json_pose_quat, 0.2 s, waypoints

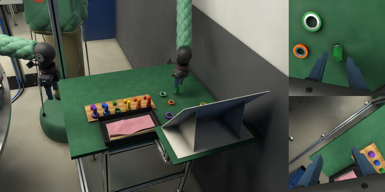R 776 136 1012, 0 0 -100, -99 12 0, 59. L 503 797 859, 0 0 -100, -69 72 0, 38. Base. Camera 1693 437 1771, -76 10 -64, 7 99 7
{"right": {"position": [0.776, 0.136, 1.012], "rotation": [0.002, -0.664, 0.747, 0.001], "gripper": 0.059}, "left": {"position": [0.503, 0.797, 0.859], "rotation": [0.001, -0.371, 0.928, 0.001], "gripper": 0.038}, "base": [0.000, 0.000, 0.000]}

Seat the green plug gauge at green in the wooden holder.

{"left": {"position": [0.503, 0.799, 0.846], "rotation": [0.001, -0.368, 0.930, 0.001]}, "base": [0.000, 0.000, -0.001]}
